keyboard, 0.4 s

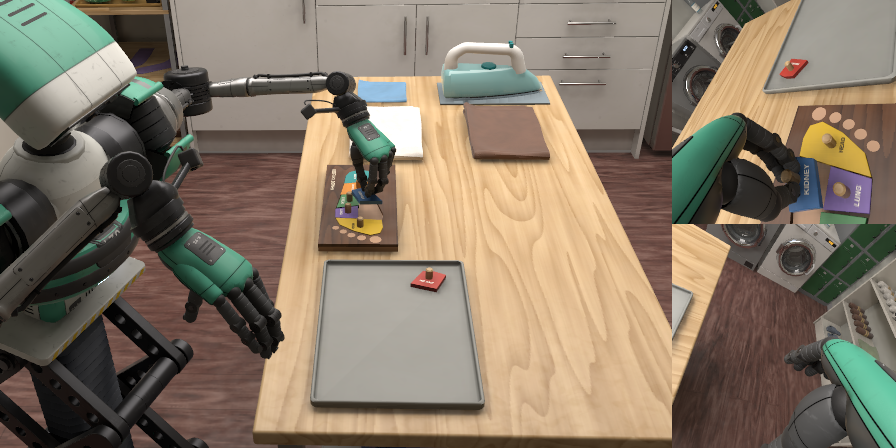R -143 614 732, 0 100 0, 92 0 -38, 96, tips 15 -12 123, 21 106 124, 4 106 125, -13 107 122, -28 104 102. L 47 822 1412, -1 100 -2, -63 1 78, 5, tips 15 -35 124, 25 -56 126, 7 -55 125, -10 -43 56, -22 -41 52. Base. Camera 899, -1 54 84, 100 3 0

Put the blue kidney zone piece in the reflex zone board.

L> d3 f12 w32 e15 x5
